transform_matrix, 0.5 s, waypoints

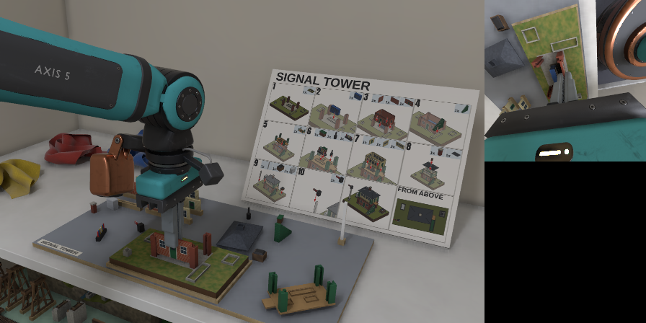R 525 -189 69, 0 0 -100, -99 16 0, 2. Camera -62 -475 450, 89 27 -36, 29 -96 2
matrix: -0.160 -0.987 0.003 0.525 -0.987 0.160 -0.003 -0.189 0.002 -0.003 -1.000 0.069; gripper: 0.002

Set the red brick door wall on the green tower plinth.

matrix: -0.160 -0.987 0.004 0.524 -0.987 0.160 -0.002 -0.189 0.001 -0.005 -1.000 0.063; gripper: 0.016
